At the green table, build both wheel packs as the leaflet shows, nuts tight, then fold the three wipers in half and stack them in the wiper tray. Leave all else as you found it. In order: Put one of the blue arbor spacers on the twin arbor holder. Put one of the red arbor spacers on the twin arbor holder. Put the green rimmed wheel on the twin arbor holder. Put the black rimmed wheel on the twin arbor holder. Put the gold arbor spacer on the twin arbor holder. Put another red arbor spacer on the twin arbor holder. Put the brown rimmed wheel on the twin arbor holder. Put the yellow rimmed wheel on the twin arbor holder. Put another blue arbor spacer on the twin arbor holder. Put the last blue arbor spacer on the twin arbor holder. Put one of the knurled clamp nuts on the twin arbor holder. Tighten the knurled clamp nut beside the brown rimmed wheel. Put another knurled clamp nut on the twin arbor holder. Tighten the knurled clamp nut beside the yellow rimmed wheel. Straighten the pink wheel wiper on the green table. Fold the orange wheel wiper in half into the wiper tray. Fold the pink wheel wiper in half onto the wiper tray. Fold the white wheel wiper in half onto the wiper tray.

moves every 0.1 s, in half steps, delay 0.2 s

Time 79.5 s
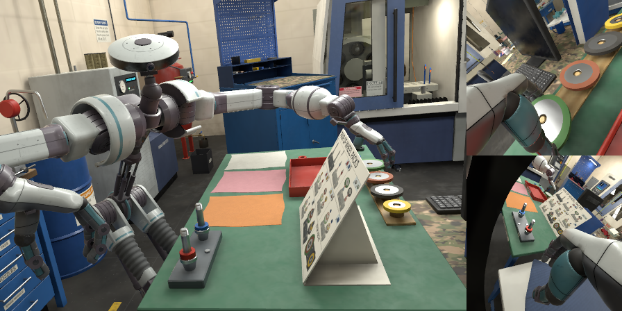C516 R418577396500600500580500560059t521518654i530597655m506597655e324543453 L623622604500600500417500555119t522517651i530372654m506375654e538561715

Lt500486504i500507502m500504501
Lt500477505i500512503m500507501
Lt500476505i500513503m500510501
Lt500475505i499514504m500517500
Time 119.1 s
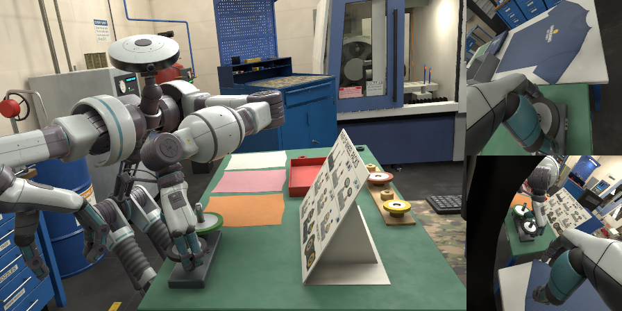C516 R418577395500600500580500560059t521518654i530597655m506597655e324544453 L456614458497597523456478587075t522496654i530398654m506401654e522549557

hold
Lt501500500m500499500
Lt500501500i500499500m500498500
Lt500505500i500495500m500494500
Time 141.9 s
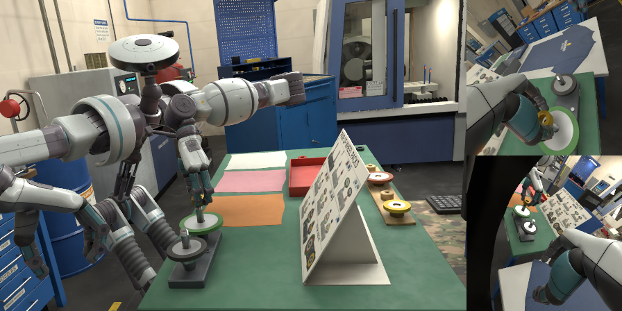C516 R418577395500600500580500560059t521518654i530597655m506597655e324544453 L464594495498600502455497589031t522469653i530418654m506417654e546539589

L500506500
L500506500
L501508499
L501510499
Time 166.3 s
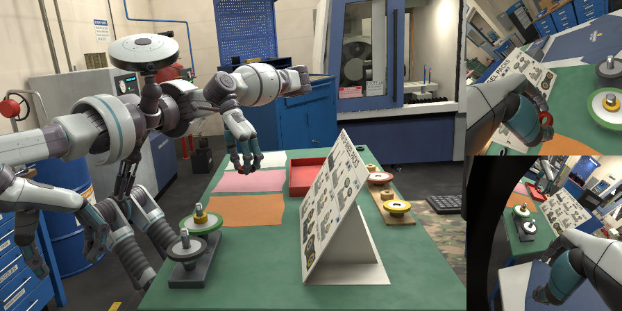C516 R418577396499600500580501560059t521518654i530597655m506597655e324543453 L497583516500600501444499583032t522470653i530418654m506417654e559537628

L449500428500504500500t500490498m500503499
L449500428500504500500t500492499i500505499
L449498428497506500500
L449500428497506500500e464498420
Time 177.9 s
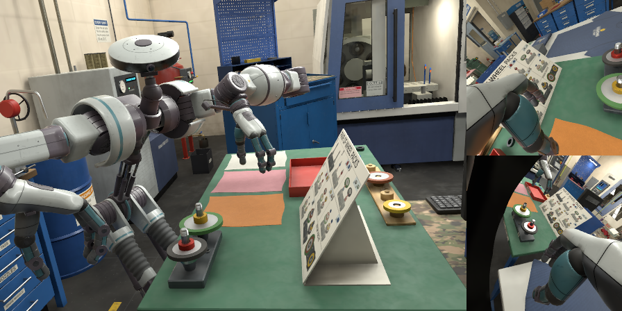C516 R418578395500600500580500560059t521518654i530597655m506597655e324544453 L508584532500600500444500583091t521498653i530386655m506386654e560540646

L555504568500494500500t500502500i500498500m500498500e486512600
L556502566500494500500t500502500i500498500m500498500e482506604
L555502568t500502500i500498500m500498500e476506602
L554504569503494500500t500502500i500498500m500498500
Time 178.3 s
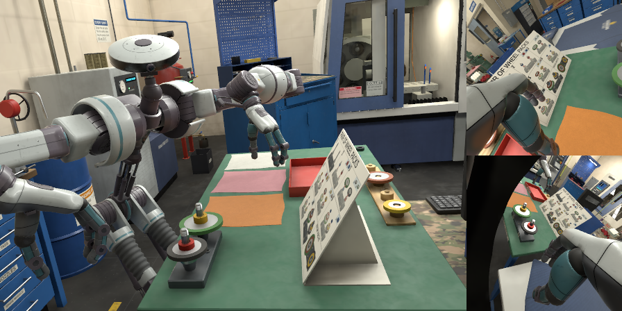C516 R418578396500600500580500560059t521518654i530597655m506597655e324544453 L519585546500600500441500581096t521500653i530384655m506384654e558543667

L554504569501494501500t500502500i500498500m500498500
L555502568500494500500t500502500i500498500m500498500
L555504568500494500500t500502500i500498500m500497500
L555504568e457504588
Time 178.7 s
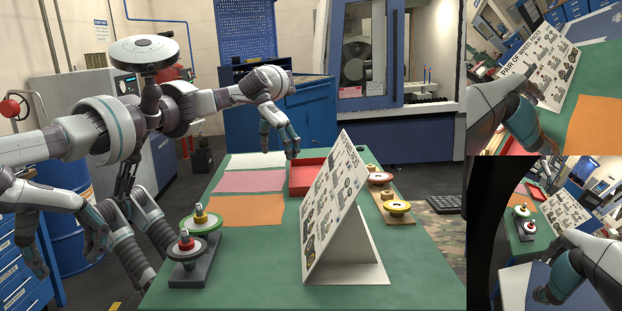C516 R418578395500600500580500560059t521518654i530597655m506597655e324544453 L530586561500600500438500578101t521503653i530381655m506382655e552545688

L556504563501496499500t500502500i500498500m500498500
L560504559501494499500m500498500
L564510551500494500500t500502500i500498500m500498500
L570508541500494500500
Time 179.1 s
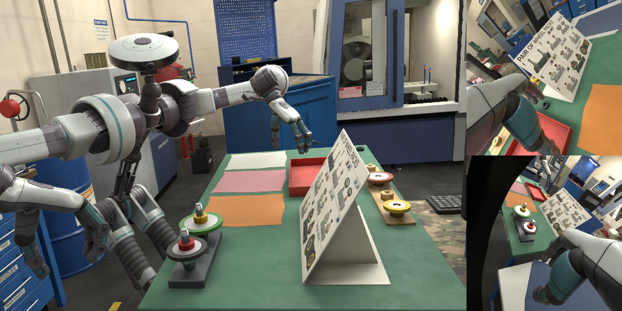C516 R418577396500600500580500560059t521518654i530597655m506597655e324543453 L542586574500600500435500576107t521506653i530378655m506379655e544547707

L576508532500492500500m500499500
L581510524500492500500m500499500
L583512518501492499500t500501500i500499500m500498500
L584512513501492499500m500499500
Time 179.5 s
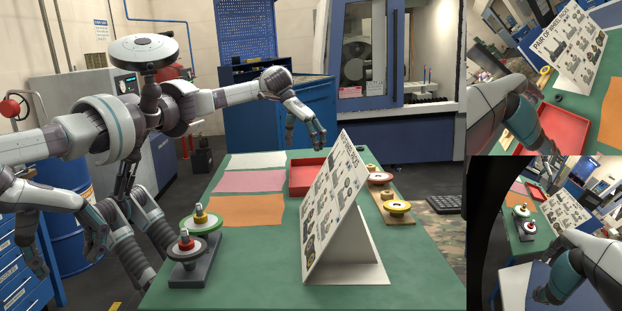C516 R418577396500600500580500560059t521518654i530597655m506597655e324543453 L557588583499600500432499573110t521507653i530377655m506377655e537549716

L584512513501492499500i500499500m500499500
L586512515499492499500t501501500m500499500
L586512515499492499500i500499500e503498497
L584510513500490497500m500499500
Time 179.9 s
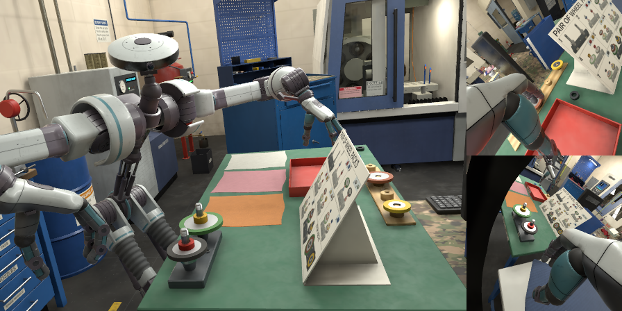C516 R418578396500600500580500560059t521518654i530597655m506597655e324543453 L574591586499600501428499569112t521508653i530375655m506376655e536551717

L583510509500492497500t500501500i500499500m500498500
L581512502501492499500m500499500
L578518494500492500500
L572520479
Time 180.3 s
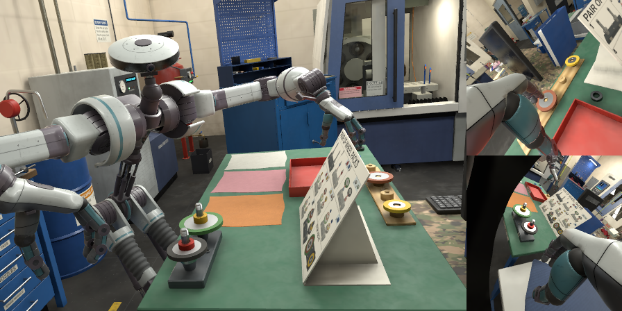C516 R418577396500600500580500560059t521518654i530597655m506597655e324544453 L592593589500600501424499565116t521510653i530374655m506374655e537551716

L566522465500498497500e527502457
L560524454e532502446
L555526444e532504443
L549528445
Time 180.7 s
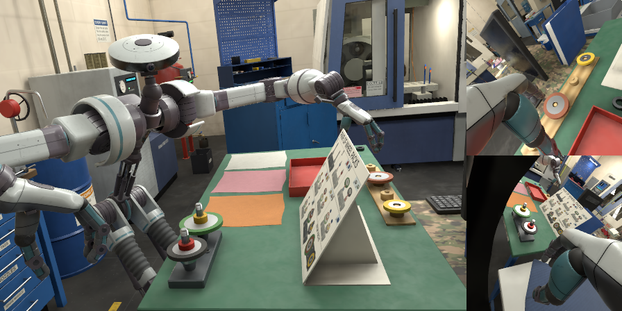C516 R418577396499600500580501560059t521518654i530597655m506597655e324544453 L607597584499600501422499562116t521510653i530374655m506374655e543552708

L542522449
L532516461
L521510473
L509506487
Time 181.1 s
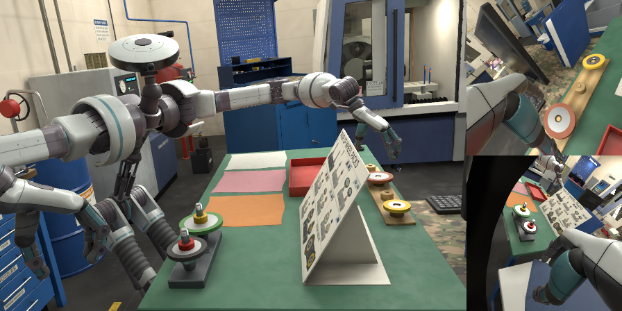C516 R418578395499600500580501560059t521518654i530597655m506597655e324544453 L617602573499600501422499562116t521510653i530374655m506374655e549553696

hold
L500500500
hold
L500500500
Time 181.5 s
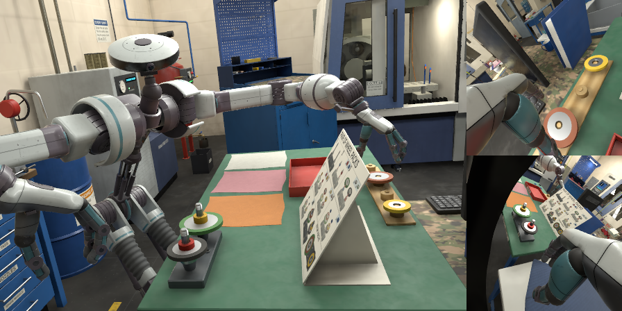C516 R418578396500600500580500560059t521518654i530597655m506597655e324544453 L619603571500600501422499562116t521510653i530374655m506374655e551554692

L499506499
L498512496
L498520493i500501500
L499524489
L499532489
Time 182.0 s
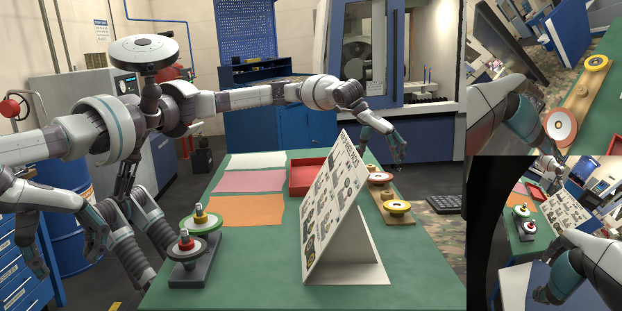C516 R418577396500600500580500560059t521518654i530597655m506597655e324544453 L619604570500600501422500562116t521510653i530374655m506374655e551555692

L498536490e502504494
L498536493
L498530496
L499524499
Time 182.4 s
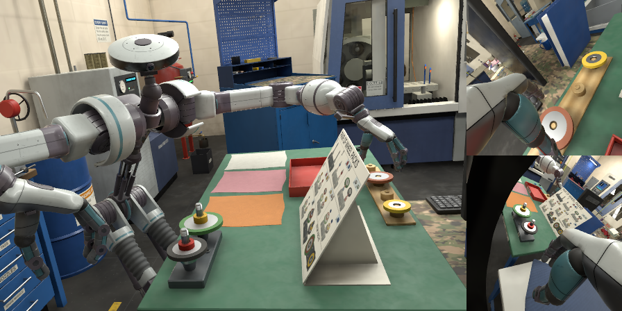C516 R418578396500600500580500560059t521518654i530597655m506597655e324544453 L619611568500600501422499562115t521510653i530375655m506374655e552556691

L500518500
hold
hold
hold
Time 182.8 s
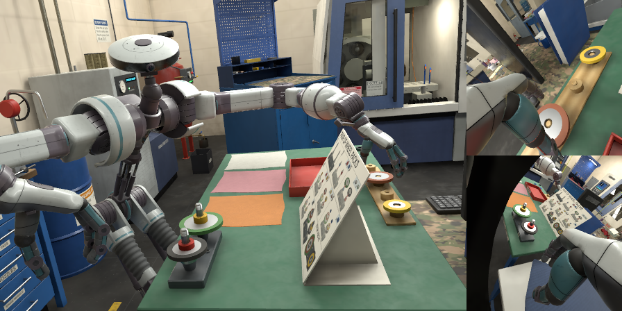C516 R418577396500600500580500560059t521518654i530597655m506597655e324544453 L619616568500600501422500562115t521510653i530375655m506374655e552558690

hold
L500500500
L499504501
L499510501
L499512501
L499512501
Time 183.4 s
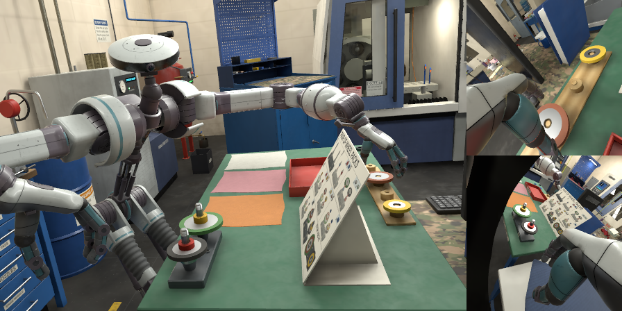C516 R418578396500600500580500560059t521518654i530597655m506597655e324544453 L618616568500600501422500562115t521510653i530375655m506374655e552558690

L500512500
L500512500
L499510499
L500510500
